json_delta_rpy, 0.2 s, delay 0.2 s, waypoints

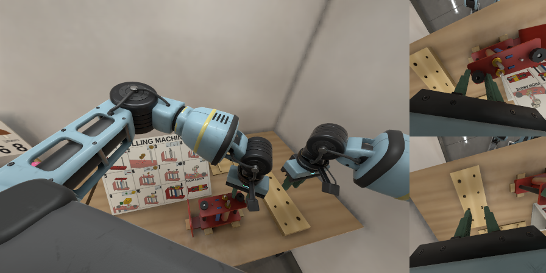R 463 -179 181, 0 1 -100, -51 86 1, 28. L 381 -22 159, -1 1 -100, 8 100 1, 34. Base. Camera 136 26 616, 72 24 -65, 31 -95 0

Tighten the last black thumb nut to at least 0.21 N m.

{"right": {"position": {"x": -0.6, "y": -0.3, "z": 1.0}, "rotation": {"roll": -0.3, "pitch": 0.1, "yaw": -0.1}}, "left": {"rotation": {"roll": 0.1, "pitch": -0.4, "yaw": 49.3}}}
